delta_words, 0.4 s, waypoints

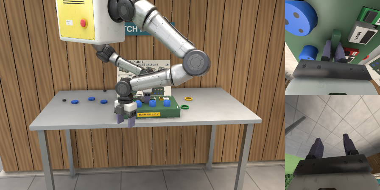R -77 481 994, -1 100 -1, 79 0 -61, 58. L 29 537 1436, 0 100 0, -7 0 100, 14. Base. Camera 614, 0 33 94, 100 0 0

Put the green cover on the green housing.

R right 0 L down 1 tipaway 0 open 18 B500500500
